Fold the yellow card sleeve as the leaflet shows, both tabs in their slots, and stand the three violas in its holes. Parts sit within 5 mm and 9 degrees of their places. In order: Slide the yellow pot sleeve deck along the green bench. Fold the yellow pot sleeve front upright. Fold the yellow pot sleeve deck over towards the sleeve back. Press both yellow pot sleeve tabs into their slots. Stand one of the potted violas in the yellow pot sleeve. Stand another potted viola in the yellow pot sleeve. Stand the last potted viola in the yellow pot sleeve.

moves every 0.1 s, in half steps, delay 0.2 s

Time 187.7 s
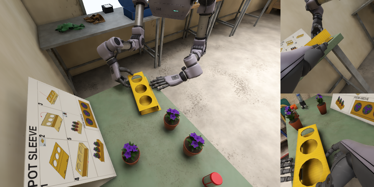C549 R477635393574567507477535409047t516504623i524589625m505543574r489540566l473537559e488618478 L530659395459591494590541512030t556396574i530357597m505346601r480356598l456377585e604637472

Ri500499501
hold
R507506501t498501501 Lm500513512r500501500
R508506503 Li500501501m500513513r500503503
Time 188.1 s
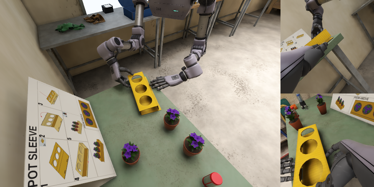C549 R477635393574567507477535409047t516504623i524589625m505543574r489540566l473537559e488618478 L530659395459591494590541512030t556396574i530357597m505347602r480355598l456377585e604637472

R508506503i500499500 Lr500500499
Lr500499498
Li500499500m500512512r500498497
Lr500498496
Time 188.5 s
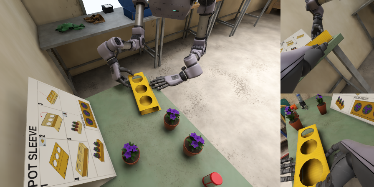C549 R477635393573567507476535409047t515504624i524589625m505543574r489540566l473537559e489618478 L530659395459591494590541512029t556396574i530357597m505347603r480357600l456377585e604637472

Rt498501499 Lr500498496
Rt498500499 Lm500512511r500498496
Ri500498499 Li500499499m500511511r500499496
Lr500499496
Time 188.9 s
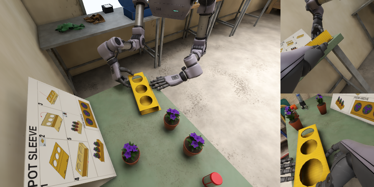C549 R477635393573568507476535409047t515504624i524589625m505543574r489540566l473537559e489618478 L530659395459591494590541512030t556396574i530356597m505347602r480356599l456377585e604637472

R505506502 Li500499499m500512511r500499496
R505506502t498501500 Li500499499m500512512r500499500
R506506504t498502500 Lr500502503
R508506503i500497501 Lr500502504
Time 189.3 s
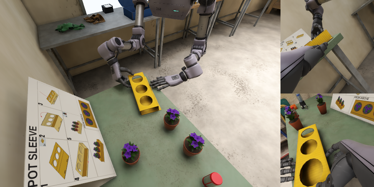C549 R477635393574567507476535409048t515504623i524590624m505543574r489540566l473537559e489618478 L530659395459591494590541512030t556396574i530355596m505347602r480355595l456377585e604637472

R510506503 Lr500501501
R510510503t498502500 Lr500501501
Rt498503501 Lr500499500
Ri500496501 Lm500511510r500500501
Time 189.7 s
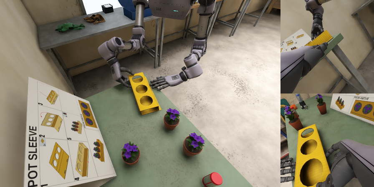C549 R478635393573568506476535409048t515504623i524590625m505543574r489540566l473537559e490619478 L530659396459591494590541512030t556396574i531355595m505347603r480356597l456377585e604637472

R510510504 Lr500500501
Rt499504500 Lr500501500
Ri500496500 Lr500499499
R509510505 Lr500502502
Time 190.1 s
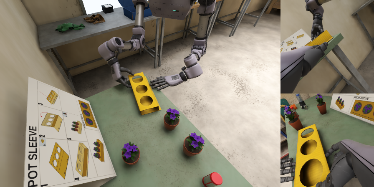C549 R478635393573568506476535409048t515504624i524589625m505543574r489540566l473537559e490619478 L530659395459591494590541512030t556396574i531355595m505347603r480355598l456377585e604637472

R506504504 Lr500499499
R503498501i500495500 Lr500502502
R500492500t498503500 Lr500501500
R498490501i499494500 Lr500502502
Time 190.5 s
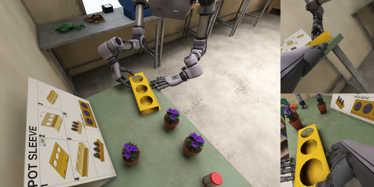C549 R478635393574567507476535409048t515505624i524590625m505543574r489540566l473537559e490619478 L530659395459591494590541512030t556396574i531355595m505347602r480355598l456377585e604637472

R498494501 Lr500500499
Ri500496501 Lm500510510
hold
hold
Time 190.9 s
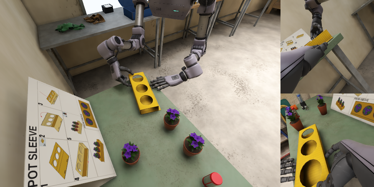C549 R477634393574567507477535409044t514506624i524587625m505543574r489540566l473537559e489618478 L530659395460591494590541512030t556396574i531355595m505347602r480355597l456377585e604637472

R496500500i500498500
R488500498t501500500i500499500 Lr500500501
R483500496t501498500i500501499 Lr500500501
R485500495i500503500 Lr500501502
Rt500497500 Lr500501501
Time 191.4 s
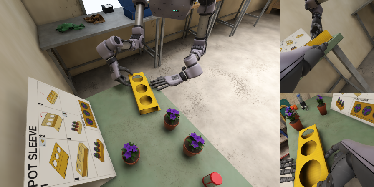C549 R476634393574567507477535409043t514507624i524585626m505543574r489540566l473537559e487618478 L530659396460591494591541512030t556396574i531355595m505347602r480355596l456377585e603637472

R496500501t500498500i500502500
hold
Lr500501501
R498498501498500501500 L501506502
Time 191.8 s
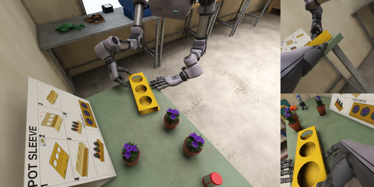C549 R474633392574567507477535409047t515504624i524588625m505543574r489540566l473537559e485617477 L530659396460591494591541512030t556396574i531355595m505347602r480355597l456377585e603637472

R486486503495498504500 L499490503
R473470507493498509500 L496472501m500510510r500501501
R462460513490498513500 L496458500m500507508
R462462519489498515500 L500446500m500505505
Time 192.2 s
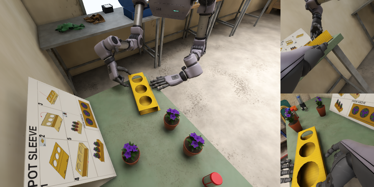C549 R473632392573568506477533408047t515504624i524588625m505543574r489540566l473537559e484617477 L530658396460592494591540512029t556396574i531355595m505349605r480355598l456377585e603637472

R472468522484496519500 L514434499m500495495r500499499
R484476519481496523500 L527432493502498499500m500494494
R489480522478496526500 L539440478508492503500m500493493
R490480523478494526500 L541456462514484507500m500494494
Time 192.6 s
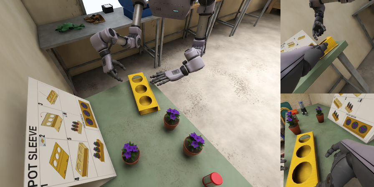C549 R465624396564577501475521405047t515504624i524588625m505543574r489540566l473537559e481618479 L530647396462592495592538513026t556396574i531355595m505356612r480356598l456377585e602637468

R491482527478494526500 L543466446517478510500
R490482530478496526500 L546470437520474513500
R490484530480496525500 L550474431520472513500m500498497
R491484532478494526500 L553474427520472513500
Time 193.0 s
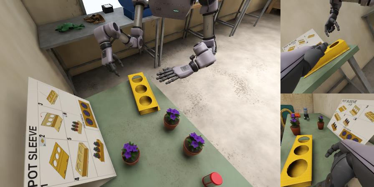C549 R462620401547587489477500403047t515504624i524588625m505543574r489540566l473537559e485622484 L539636388459591499588540526030t556396574i531355595m505347603r480355597l456377585e619632458

R491484532478494526500 L549476429520474513500
R491484532481494527500 L550478431520474513500m500499498
R492486533480496525500 L549482433520472512500m500499498
R494488533478496526500 L546484437520472512500m500498497
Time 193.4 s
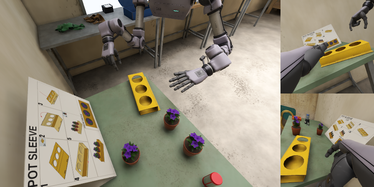C549 R459617407530592475482480404047t515504624i524588625m505543574r489540566l473537559e489627491 L550630373449586504576542550030t556396574i531355595m505348604r480355597l456377585e636621447

R493488535478496526500 L546486437520472513500
R494488533480494525500 L549486433520474513500m500497496
R495490526483496522500 L547486434520474512500
R495492519485496517500 L547488434520472512500
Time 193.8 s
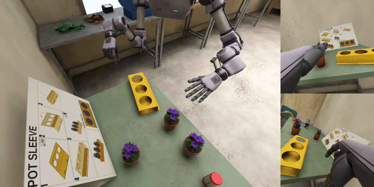C549 R457613414512591461491461408047t515504624i524588625m505543574r489540566l473537559e493631500 L560626358440580506559539571029t556396574i531355595m505349605r480355597l456377585e644612441

R497496514491498510500 L546490438520472512500
R499498509496498506500 L546492437520472513500
L550492431520474512500
L551492428520474512500
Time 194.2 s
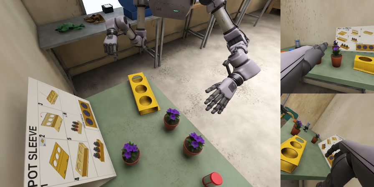C549 R455612418501587451500451413047t515504624i524588625m505543574r489540566l473537559e494634507 L570622344432573505540531586029t556396574i531355595m505349605r480355597l456377585e645607436

L550496431520472512500
L551500432520472512500
L548500436520474512500
L542500442517476510500
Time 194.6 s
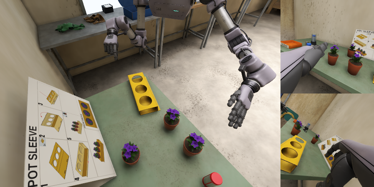C549 R455611418501587451501451413047t515504624i524588625m505543574r489540566l473537559e494634508 L581621328424565501519519596029t556396574i531355595m505349605r480355597l456377585e642604430

L530500456514482507500
L517500474508488503500
L508500488503494501500
hold
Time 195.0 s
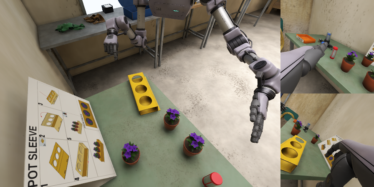C549 R455611418501587451501451413047t515504624i524588625m505543574r489540566l473537559e494634508 L590620316419559497501507600029t556396574i531355595m505349605r480355597l456377585e637602424

hold
hold
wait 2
R497498499
hold
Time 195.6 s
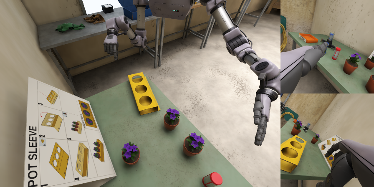C549 R455611418501587451501451413047t515504624i524588625m505543574r489540566l473537559e494634508 L591620314419559495498506600029t556396574i531355595m505349605r480355597l456377585e636602423

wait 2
Li500502502m500499499
Lt510507504i499507507m500503502r500502502
Lt522532520i498513513m500509507r502521516l502509508
Lt515562538i497527522m500524515r507573519l509543520
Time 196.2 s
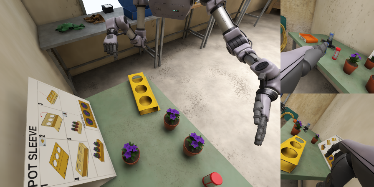C549 R455611418501587451501451413047t515504624i524588625m505543574r489540566l473537559e493634508 L591620314419559495498506600029t556396574i530355596m505349606r480355597l456377585e636602423

Lt482586546i497528520m500535514r509599485l516577501
Lt447585533i498520513m500534509r506578456l515573470
Lt449559514i499513507m500520503r502536453l508542455
Lt466530501i499508504
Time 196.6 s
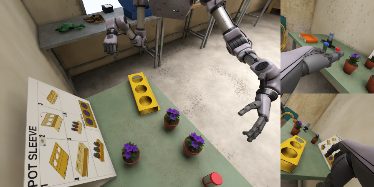C549 R455611418501587451501451413047t515504624i524588625m505543574r489540566l473537559e493634508 L591620314419559495498506600059t573451610i528380617m505374622r487425616l465420605e636602423

Lt488514497r500501493
Lt491506498r500500495l500500497 B501501499
B509504489
Ll500500499 B522509472
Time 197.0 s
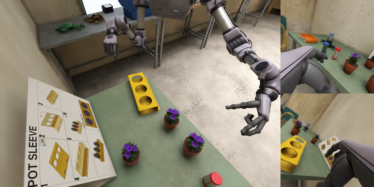C549 R455611418501587451501451413047t515504624i524588625m505543574r489540566l473537559e493634508 L591620314419559495498506600096t521510624i526394624m505393625r489460570l473462561e636602423

R497498493498500501500 B533514457
B536515454
B530513462
R502502506 B516507479
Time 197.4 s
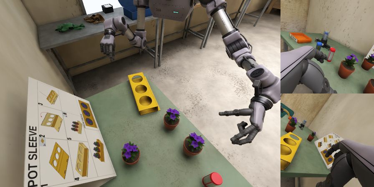C549 R447611417497587451494451413047t515504624i524588625m505543574r489540566l473537559e492634503 L575621303419559501505506600096t515512623i526395624m505394625r489460566l473462560e628602408

hold
hold
hold
hold
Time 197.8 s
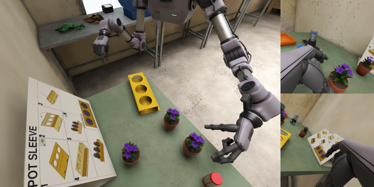C549 R439611415493587451488450414047t515504624i524588625m505543574r489540566l473537559e491634499 L558620292419559507513506599096t515512623i526395624m505394625r489460566l473462560e619602393

hold
hold
L486512501t500499500i500503501m500501500
L470520499t500496501i499506501m500504500
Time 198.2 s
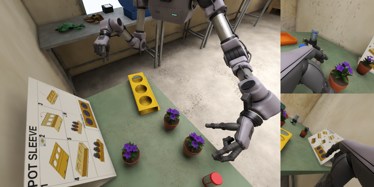C549 R440611416493587451488450414047t515504624i524588625m505543574r489540566l473537559e491634499 L559620293419559507513506599096t515512623i526395624m505394625r489460566l473462560e619602394

L459528499t500496501m500505500
L459530499t500494501i500505500m500506500
L464526501t500492501i500504500m500505500
L470520501i500504500m500505500
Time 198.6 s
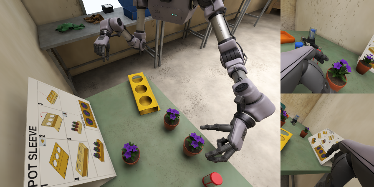C549 R440611416493587451488450414047t515504624i524588625m505543574r489540566l473537559e491634499 L553624293419559507513506599096t515509624i525400626m505397625r489460566l473462560e614604394

L475518501t500498500i500501500m500501500
L479516502t500496500i500502500m500503500l500500499
L487510501t499500500i500501500m500501500l500501500
Lt500498500m500502500l500501500
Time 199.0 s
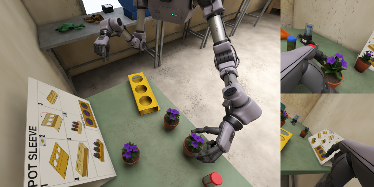C549 R440611416493587451488450414047t515504624i524588625m505543574r489540566l473537559e491634499 L546629293419559507513506599083t516502625i525405626m505402625r489460566l473462560e607607394

L500500500t500501500m500502500l500500501
Lt500499500i500501500
Lt500496500i500504500m500505500l500499500
Li500504500m500505500
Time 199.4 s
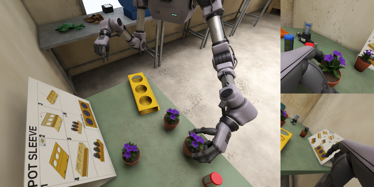C549 R440611416493587451488450414047t515504624i524588625m505543574r489540566l473537559e491634499 L545630293419559507513506599080t515501625i525406626m505405625r489460566l473463560e606608394

Li500505500m500505500
Lt500497500i500505500m500505500
Lt500497500i500505500m500505500
Lt500497500i500505500m500505500
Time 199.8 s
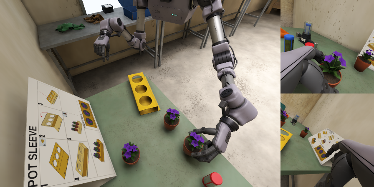C549 R440611416493587451488450414047t515504624i524588625m505543574r489540566l473537559e491634499 L545630293419559507513506599072t515497625i524410625m505410625r489460566l473462560e606608394

Lt500497500i500505500m500505500
Lt499500500i500499500m500505500
Lt500501500i500499500m500505500
Lt500498500i500501500m500501500
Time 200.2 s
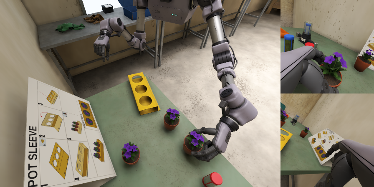C549 R440611416493587451488450414047t515504624i524588625m505543574r489540566l473537559e491634499 L545630293419559507513506599065t515495625i524414625m505416625r489460566l473462560e606608394

Lt500491500i500505500m500502499r500500498l500500499
Lt500484500i499508500m500504499r500500497l500500497
Lm500506499
Lt501485499i499508500m500508499r500500497
Lr500500497l500500498
Ll500500498
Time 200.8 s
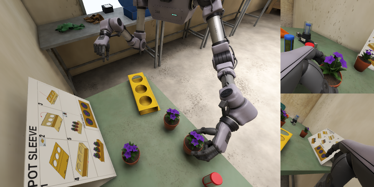C549 R440611416493587451488450414047t515504624i524588625m505543574r489540566l473537559e491634499 L545630293419559507513506599062t515493625i524415625m505417625r489460563l473462557e606608394

Lr500500497l500500498
Ll500500498
L500496500r500499497l500499498
L500478500
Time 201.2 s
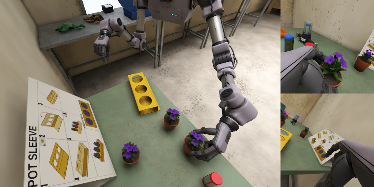C549 R440611416493587451488450414047t515504624i524588625m505543574r489540566l473537559e491634499 L545630293419559507513506599062t515493624i524415626m505417625r489460560l473462555e606608394

L500454500r500499498l500499498
L498434501
L496424506
L488422520500504500500t502485500m500507499r500499499l500499499
